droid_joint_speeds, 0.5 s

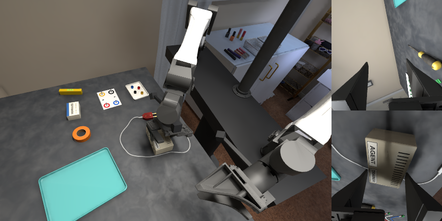R joints 51 50 68 43 84 -39, 393 99 48, 13 33 -93, -99 0 -14, 75. L joints -18 -24 164 -33 81 80, 403 336 195, 95 13 -29, -30 9 -95, 75. Camera 569 392 601, -33 -56 -76, -92 37 13

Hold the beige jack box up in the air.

[-0.07, 0.19, -0.28, 0.22, -0.21, 0.00, 0.00, 0.00, 0.00, 0.00, 0.00, 0.00, 0.00, 0.00]
